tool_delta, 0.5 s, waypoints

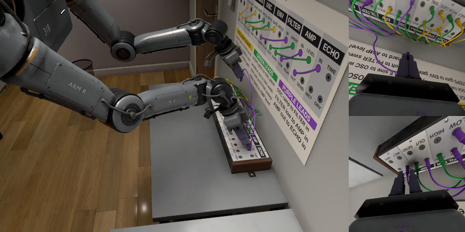R 217 629 632, 45 87 -21, 27 9 96, 16. L 237 522 899, 50 87 5, -21 7 98, 5. Base. Camera 729, -3 63 78, 100 5 0

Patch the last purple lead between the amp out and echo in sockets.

R494491446498498485500 L502487500498500497495 B500500500
